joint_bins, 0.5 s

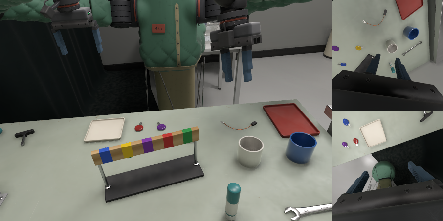R joints 113 58 -91 123 -69 98 -113, 598 -226 246, 0 0 -100, 0 -100 0, 110. L joints 113 49 -100 113 86 -89 21, 758 238 205, 33 11 -94, 61 73 31, 42. Torso joints 538. Camera 1278 123 475, -81 -12 -57, -8 99 -9

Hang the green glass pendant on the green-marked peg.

128 128 128 128 128 128 128 255 130 112 117 137 94 136 90 97 127
